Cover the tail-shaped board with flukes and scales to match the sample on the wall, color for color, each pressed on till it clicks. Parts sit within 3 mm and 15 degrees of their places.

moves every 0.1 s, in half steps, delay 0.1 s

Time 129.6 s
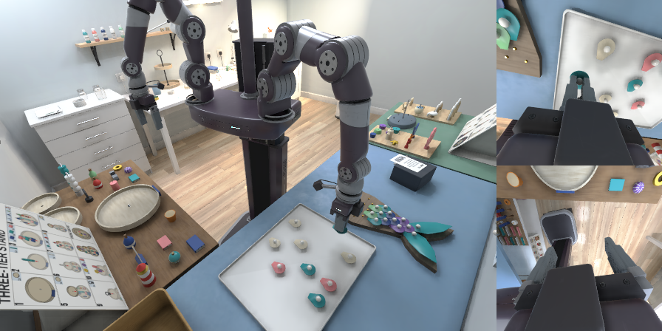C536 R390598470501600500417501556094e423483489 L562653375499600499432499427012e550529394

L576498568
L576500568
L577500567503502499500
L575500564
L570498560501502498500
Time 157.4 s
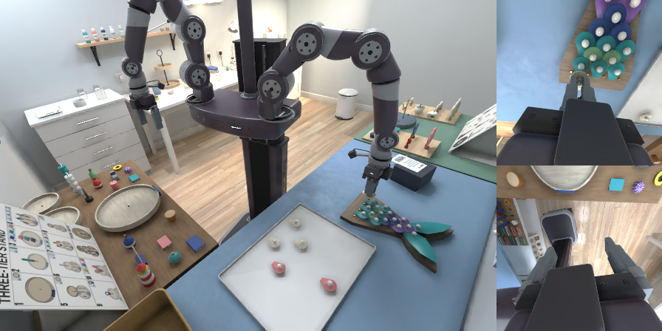C536 R390598470501600500417501556094e423483489 L600653413500600500426500432012e577531421

L507506517
L503504510
hold
hold
hold
hold
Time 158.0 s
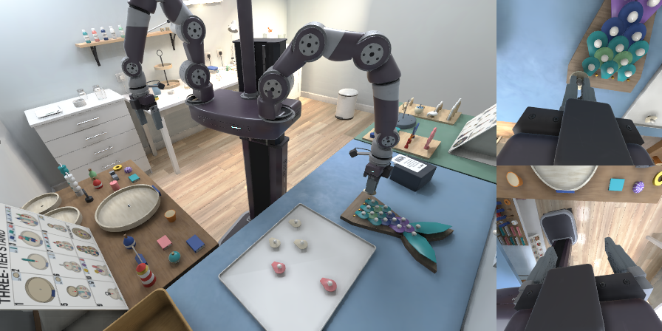C536 R390598470501600500417500556094e423483489 L602655416500600500427499431012e579533424

hold
L498508499501498498500
L496518499
L496522501
L497520501
L497518501
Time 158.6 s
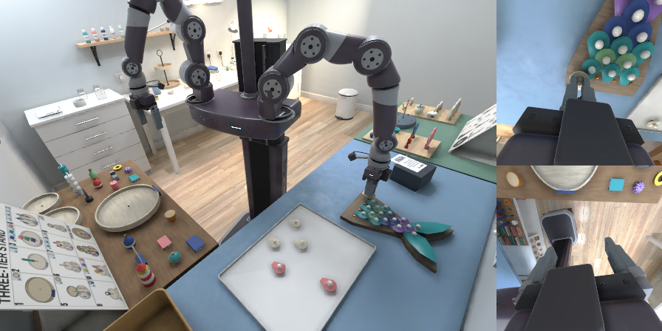C536 R390598470501600500417501556094e423483489 L602659416500600500428500431012e579535423

L498516499
L498514499
L497514501
L497520501
L497522501
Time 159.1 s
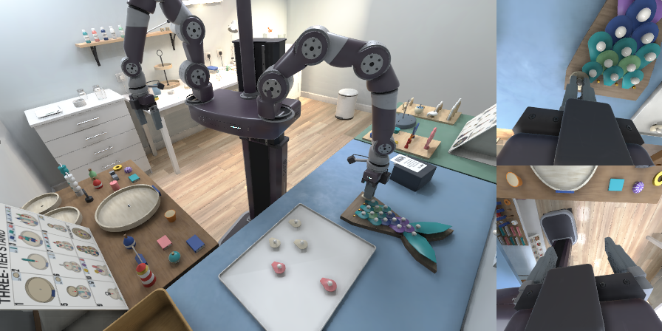C536 R390598470501600500417501556094e423482489 L602662416501600499428500431012e580539423

L496522501
hold
hold
hold
L496508501
L496500501501500503512
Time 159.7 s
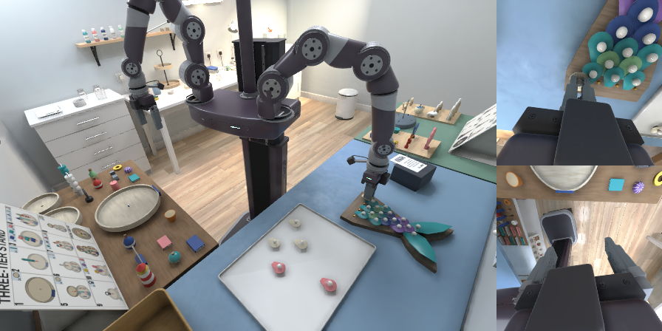C536 R390598471501600500417501556094e423483489 L602662416501600499428500431012e580540423

L496498501
hold
hold
L497494501
L499478502
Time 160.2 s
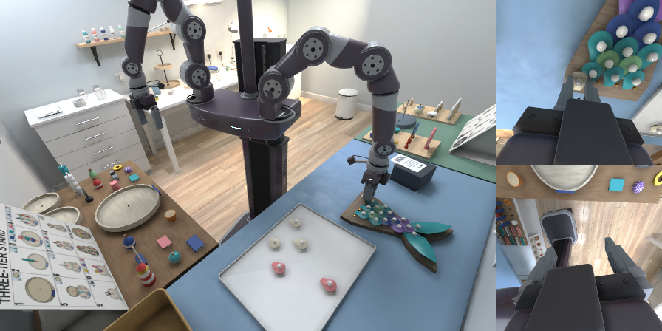C536 R390598470501600500417500556094e423483489 L601662416500600500428500431024e580539423

L496462499
L476456483500496500500
L455460465500494500514
L434476452500494500500
L418490444499494502500
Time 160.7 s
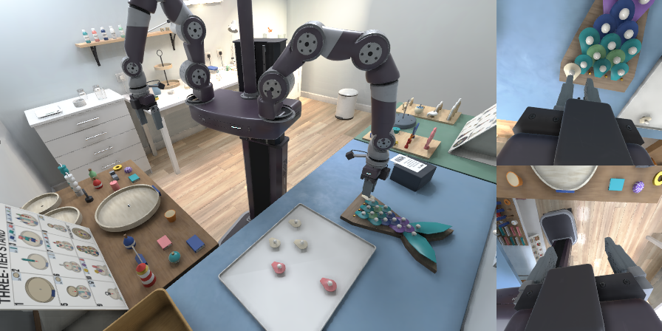C536 R390598470501600500417500556094e423483489 L597654412501600500430500429026e576531420

L409498443499494502500
L408498447500494500500
L404500454499494502500
Re498500499 L402498460499494502500e433496462
L398498469499494502500e430498465
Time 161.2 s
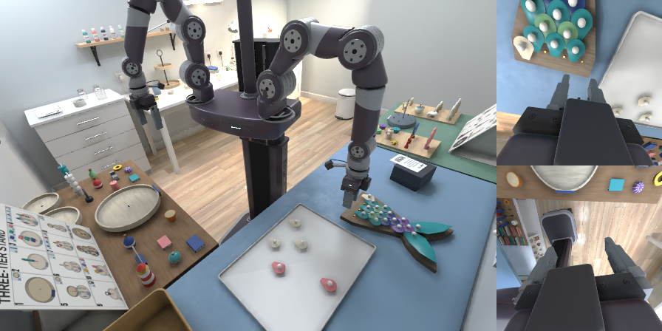C536 R390598470501600501417500556094e423482489 L573652398501600500434500425038e563527406

L397498475500494500500e432496458
Re498498499 L397500479500494500500e433496449
L398500482499494502500e424500461
L405500488497494501500
L414502498499494502500
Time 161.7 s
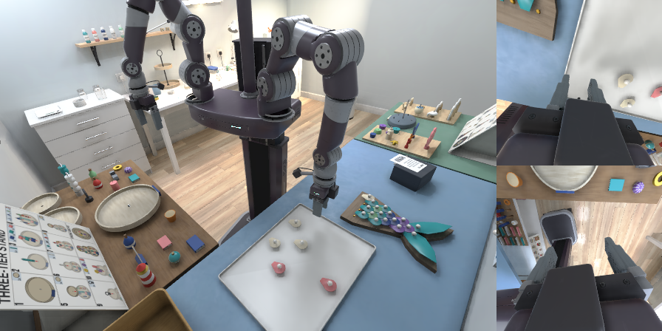C536 R390598470501600501417500556094e422482489 L546653392501600500438501421038e544526394

L429508503499494502500
L446512503
L465514503499496504500
L482514502
L494508500
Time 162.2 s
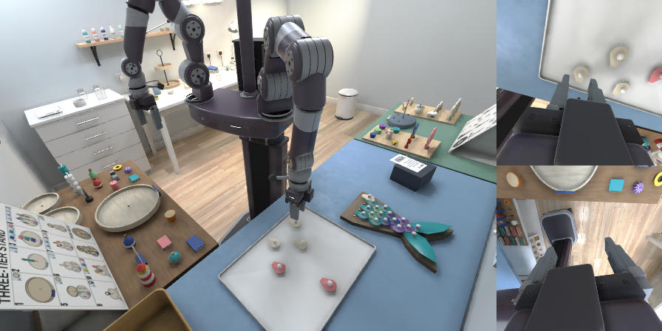C536 R390598470501600501417500556094e422482488 L529655392501600500442501418038e529528389

hold
hold
hold
hold
L499520502
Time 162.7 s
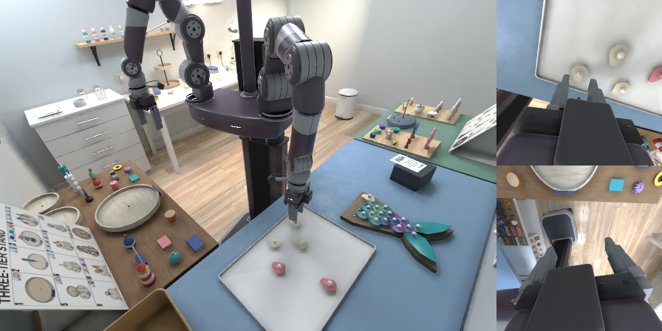C536 R390598470501600500417501556094e422482488 L528656392500600500442500418038e529529388

L497540501
L497540501
L500528500
L499514502
hold
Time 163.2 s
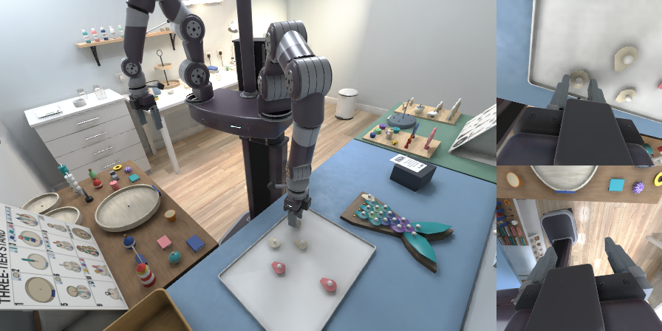C536 R390598470501600500417501556094e422482489 L527664392500600500443500418038e529538386

hold
L499498502501502498462
hold
L500500500500500500500
hold
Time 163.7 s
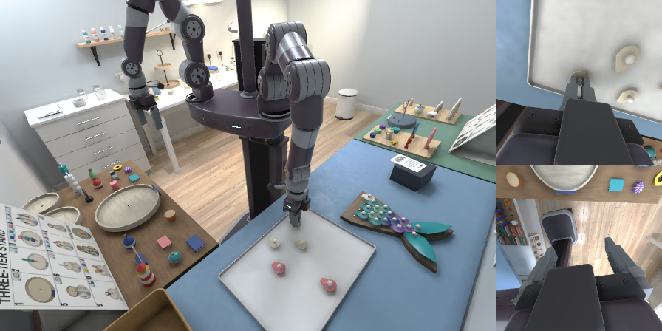C536 R390598470501600500417501556094e422482488 L527665392500600500442501419012e528538385

hold
hold
L500490500
L500470500
L513454500500502500500
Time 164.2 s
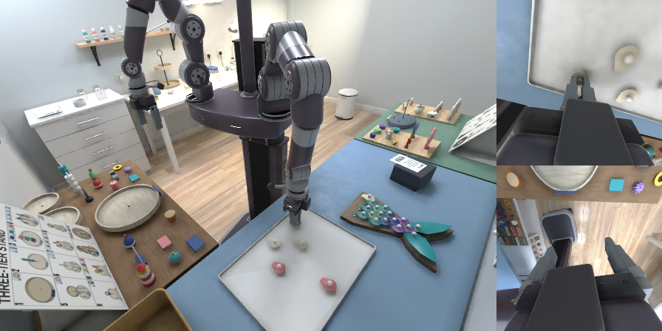C536 R390598470501600501417501556094e422482488 L527663392500600500442500419012e528537386

L532448498500504500500
L561456496500506500500
L586472496500506500500
L599486500501506498500
L604496504501506498500
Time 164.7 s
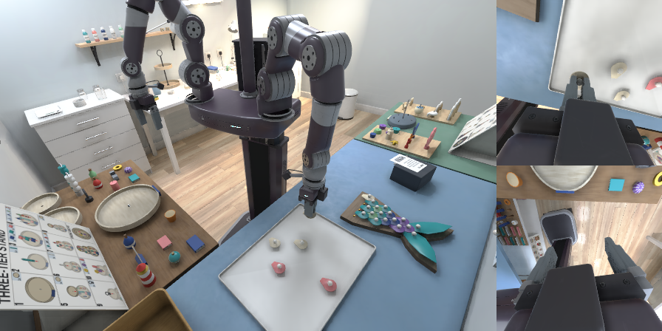C536 R390598470501600500417501556094e422482488 L542653391499600499438499421012e539526392

L602498510501506498500
L600498517501506498500
L598498528500506500500
L600498535500504500500
L594498539500504500500
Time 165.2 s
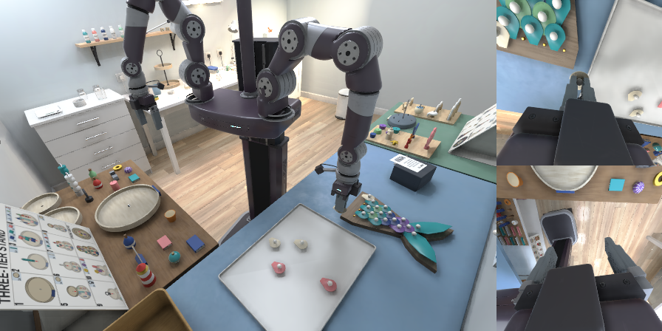C536 R390598470501600500417501556094e422482488 L569653395500600500434500425012e560526401

L584498544500506500500
L574498544501506498500
L562500542501506498500
L547502535501506498500
L537504528501506498500
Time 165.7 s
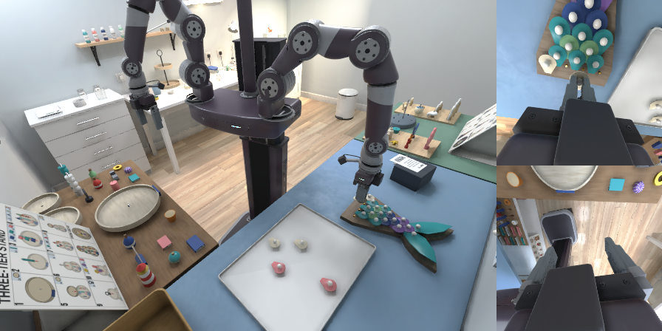C536 R390598470501600500417501556094e422482488 L589653405499600500430499429012e573528413

L524506521501504498500
L513508513
L507504504501502498500
hold
L497500501
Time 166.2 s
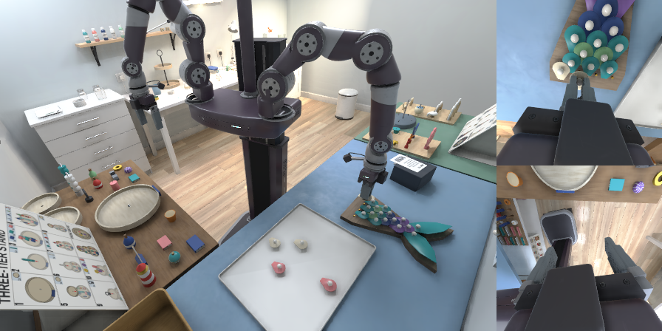C536 R390598470501600500417501556094e422482488 L594655409500600500428500431012e576531417

hold
L497498501
hold
hold
L498510499
L497520501500498500500
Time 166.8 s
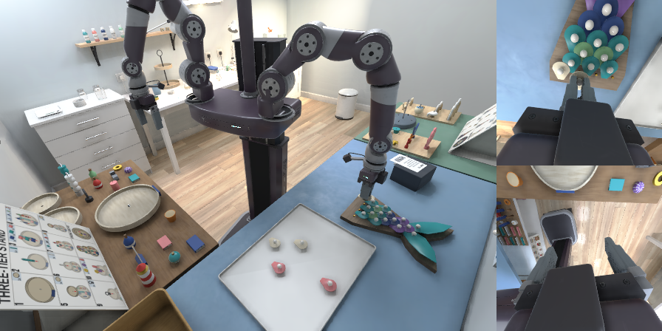C536 R390598470501600500417500556094e422482488 L594655409500600500428500431012e576531417

L499522502
L500520500
L500518500
L498516499
L497514501
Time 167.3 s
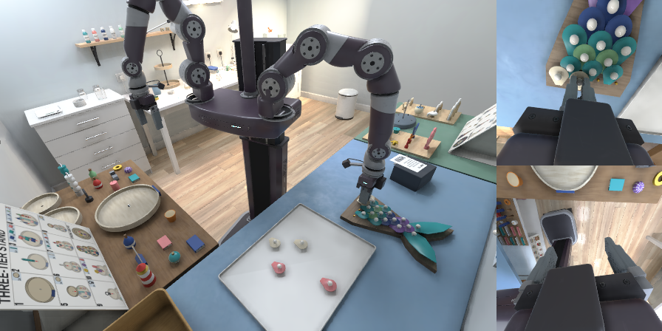C536 R390598470501600500417501556094e422482488 L594661409500600500428500430012e578536416

L497514501
L497518501
L497522501
hold
hold
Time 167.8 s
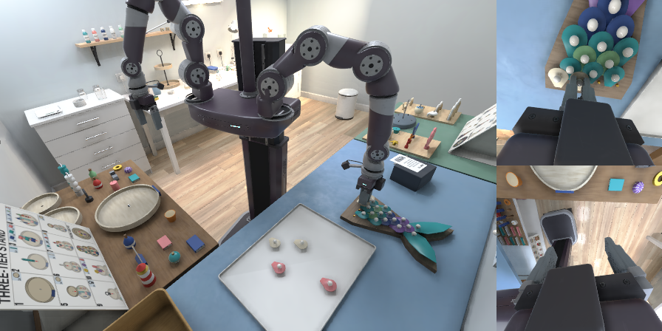C536 R390598471501600500417501556094e422482488 L595662409501600500428501430012e578538416

hold
L496508501
L496500501501500503512
hold
L497498501
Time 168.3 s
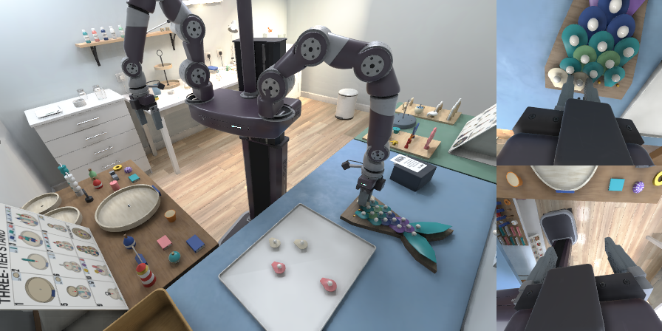C536 R390598470501600500417500556094e422482488 L594662409500600500428500430024e578538416

hold
L497496501
L498480499
L494462498500498500500
L477456488500496500500
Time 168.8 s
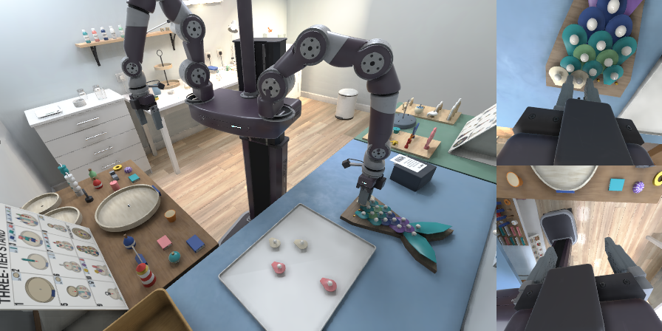C536 R390598470501600500417500556094e422482489 L594660409500600500428500430024e578536416

L454460474500496500514
L433474460500494500500
L420488451500494500500
L413496447499494502500
Re500500500 L413498447499494502500e438496451
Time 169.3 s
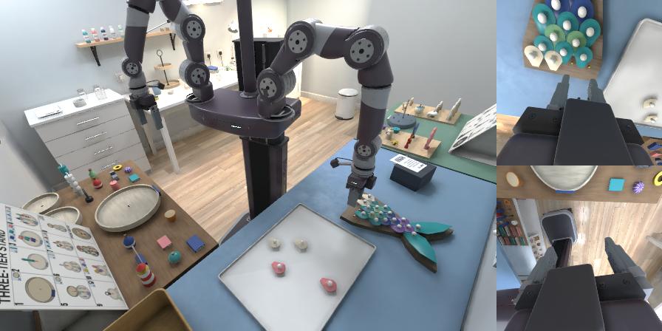C536 R390598470501600500417500556094e422482489 L579653400501600500432501427038e569527409

Re498500499 L412498449499494502500e427500460
Re496500499 L412498449500496500500e421502466
Re503502503 L411498446500496500500e421502466
L411498446499494502500
L410500448499494502500
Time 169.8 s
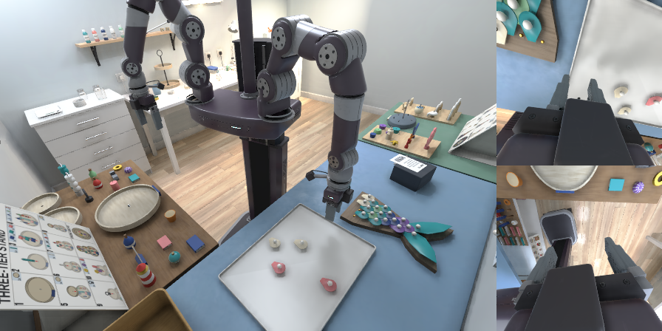C536 R390598470501600501417500556094e422482489 L555652385501600501436501423038e549527398

L412500449497494501500
L420502451497494501500
L428504458499494502500
L440506465499494502500
L452510475
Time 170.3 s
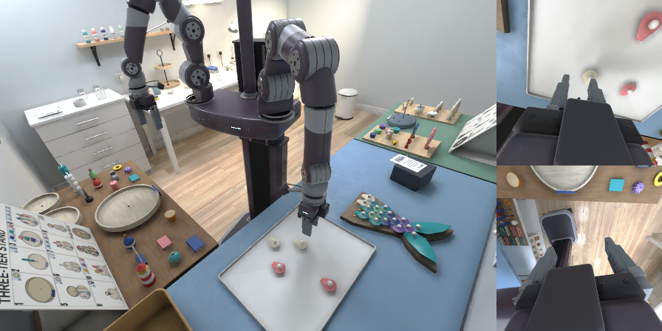C536 R390598470501600501417500556094e423482489 L534653373501600500440501420038e532528388

L470514483499498502500
L484514490499498502500
L495508496
hold
hold
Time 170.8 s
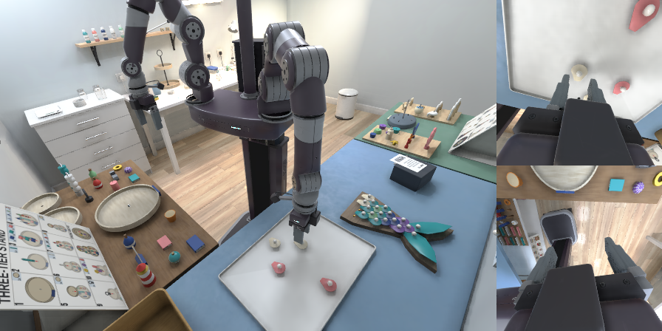C536 R390598470501600501417501556094e423482489 L529656370500600500442500419038e526531385

hold
hold
L499518502
Re498500499 L501538503500502500500e499538496
L501540503
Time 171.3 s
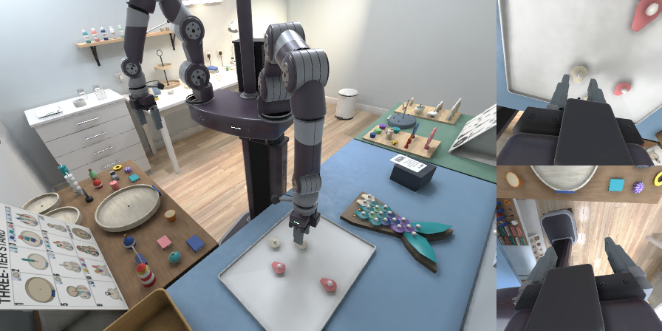C536 R390598470501600500417501556094e423482489 L529659370500600500442500419038e526533384

L499530502
L499514502498500499500
hold
hold
L499498502500500500462
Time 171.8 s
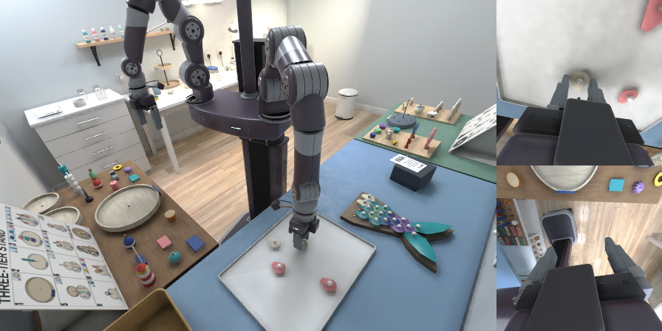C536 R390598470501600500417501556094e423482489 L529665370500600500441500419038e527539383

hold
hold
hold
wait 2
L501488503
L501468503500502500500
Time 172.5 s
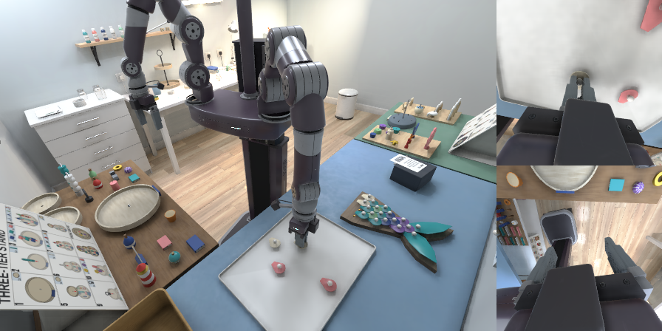C536 R390598470501600501417501556094e423482489 L529665370500600500441500419012e527539383

L512452508
L535446521500504500500
L562456536500506500500
L584474550501506498500
L597490557503506499500
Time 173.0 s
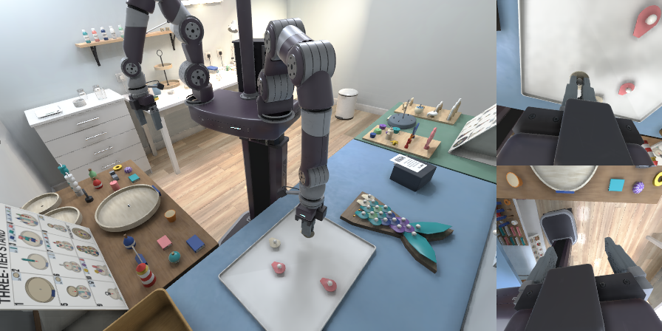C536 R390598470501600501417501556094e423482489 L536654373500600499439499421012e532529389

L601498558503506499500
L601500558501506498500
L601500558501506498500
L597498557501506498500
L589498554501506498500
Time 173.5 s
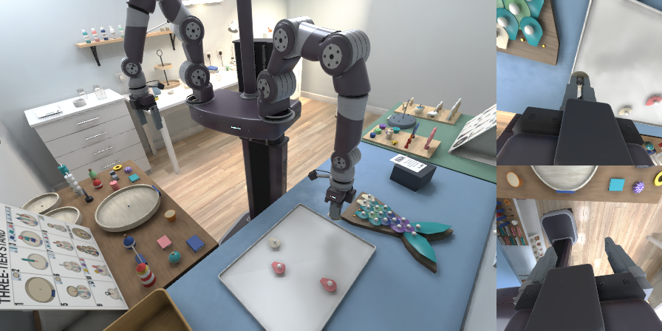C536 R390598470501600500417501556094e423482489 L562653388500600499434499425012e553527399

L580500549503506499500
L570500541503506499500
L556502534501506498500
L544504526501506498500
L529506521
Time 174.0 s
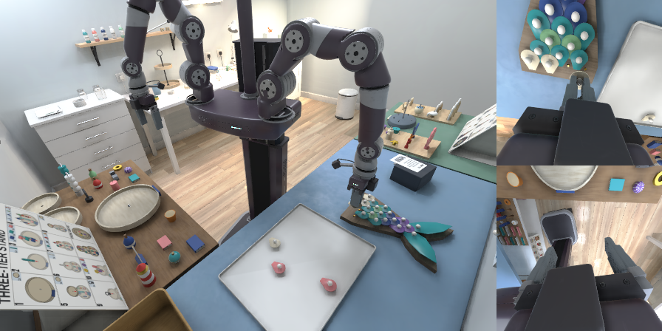C536 R390598470501600500417501556094e423482489 L583653399500600499430499429012e567529410

L517506512501502498500
L509506505
L502502501500502500500
hold
hold
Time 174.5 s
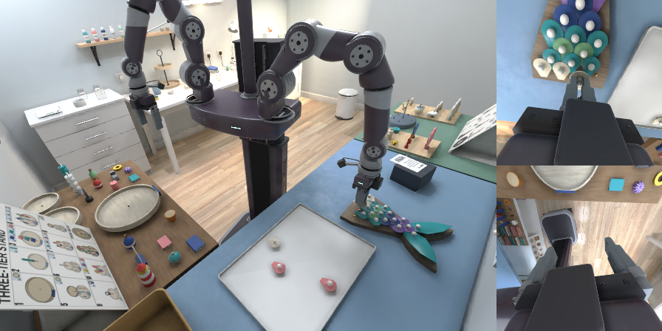C536 R390598470501600500417501556094e423482489 L587655402500600500428500431012e570531412

hold
hold
L497510501
L497520503
L497522501
L500520500
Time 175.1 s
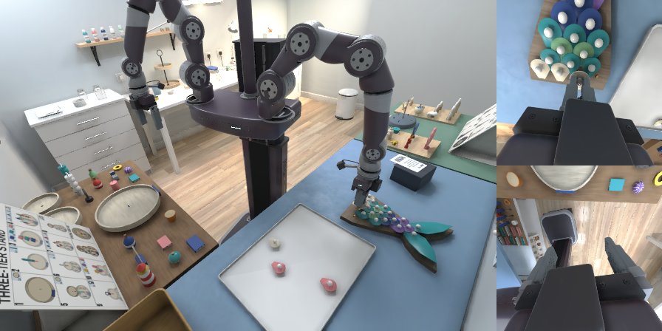C536 R390598470501600500417501556094e423482489 L587658402500600500428500431012e570533412

L499518502
L499516502
L497514501
L497514501
L497516501
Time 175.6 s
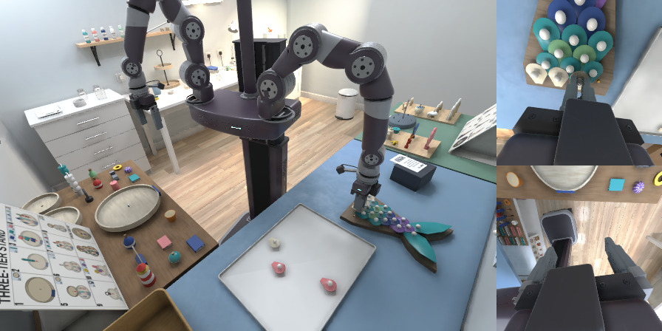C536 R390598470501600500417501556094e423482489 L587662402500600500428500431012e572537411

L497520501
L497522501
hold
hold
hold
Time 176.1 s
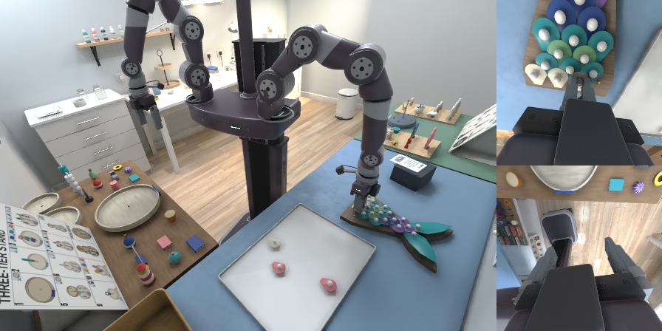C536 R390598471501600500417501556094e422482489 L587662402501600499428500431012e572538411

L497508501
L497500501502500501512
L496498501
hold
hold
L497494501
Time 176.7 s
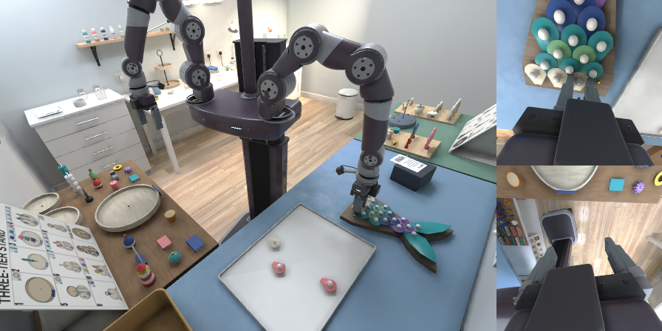C536 R390598470501600500417500556094e423482489 L587662402501600500428500431024e572538411

L499476502
L494460500500502500500
L470456490500504500500
L440462477499506502514
L416476467499508502500
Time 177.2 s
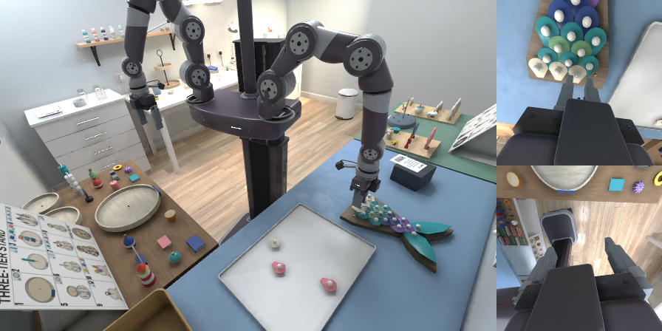C536 R390598470501600500417500556094e423482489 L584656401501600500427500432024e568531411

L401490462500508500500
Re498500499 L395498460500506500500e428494458
L393500461499506502500
L393498461499508502500
L395498460500508500500
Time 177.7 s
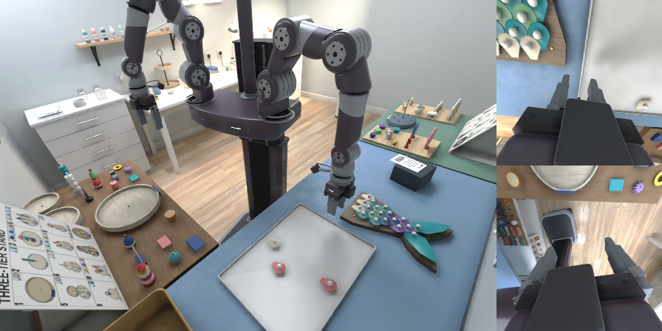C536 R390598470501600501417500556094e423482489 L559653392500600500422500437038e552527400

L396498458500506500500
L395498455501506503500
L393496455499508502500
L397496456499508502500
L404498460499506504500
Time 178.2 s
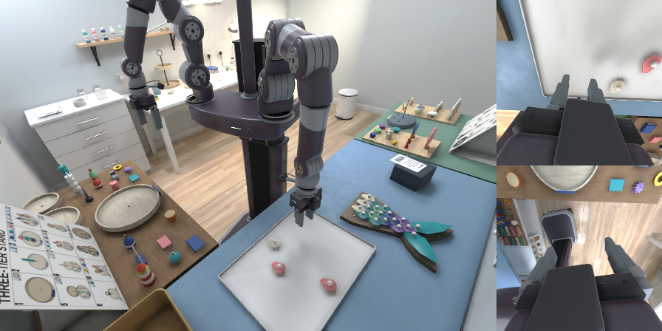C536 R390598470501600501417500556094e423482489 L530653381501600500418501443038e528526387

L413500464499506504500
L428504469499506504500
L445510477499506502500
L464512481499506502500
L481512489
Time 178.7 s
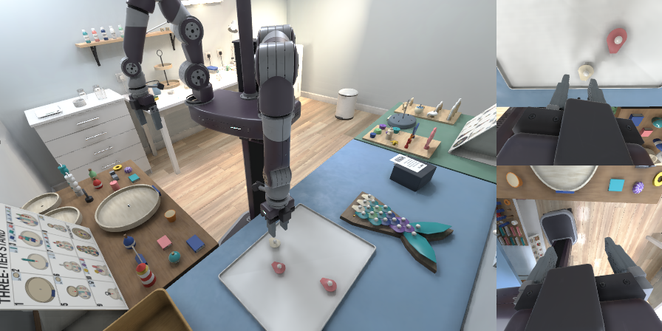C536 R390598470501600500417500556094e423482489 L509654374501600500415501448038e509528381

L493508496
hold
L500498500
hold
hold
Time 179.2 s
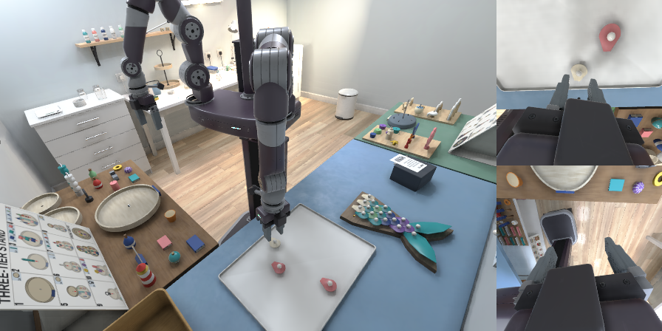C536 R390598470501600500417501556094e422482489 L507656372500600500414500449038e508530381

hold
hold
hold
L502498501
L504498501
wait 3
L501520503500502500500
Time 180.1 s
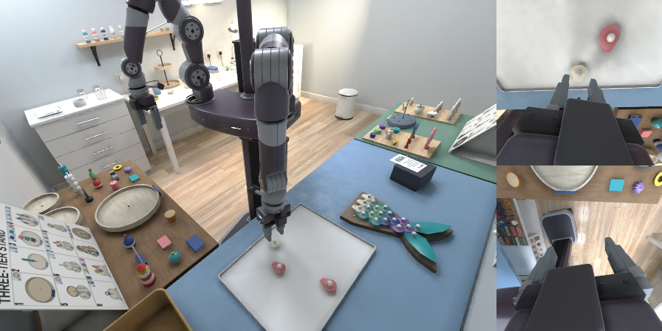C536 R390598470501600501417501556094e422482489 L507656372500600500414500449038e508530381

L503538503
L503538503500502500500
L502528501
L500514500
L501504503
